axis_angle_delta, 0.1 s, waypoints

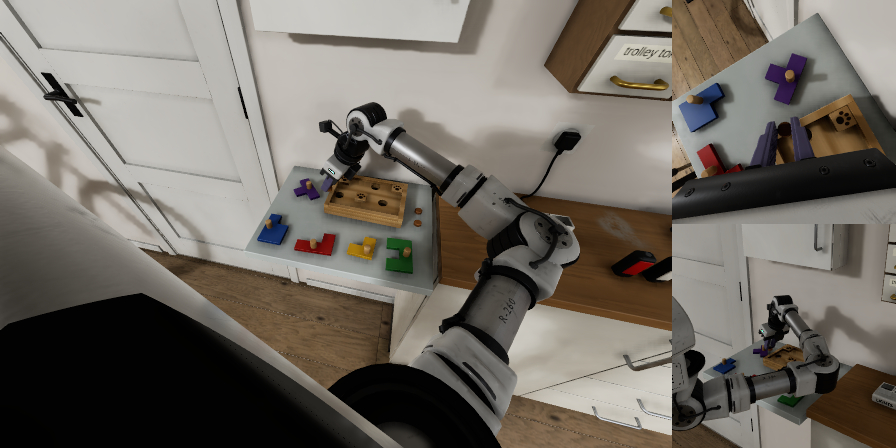R 688 352 77, -1 43 -90, 100 3 0, 20. Camera 236 42 524, 56 36 -75, 53 -85 0

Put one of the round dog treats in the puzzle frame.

position: 1.8 -1.4 -0.1; rotation: 0.00 -0.06 1.00 9.1; gripper: 1.7
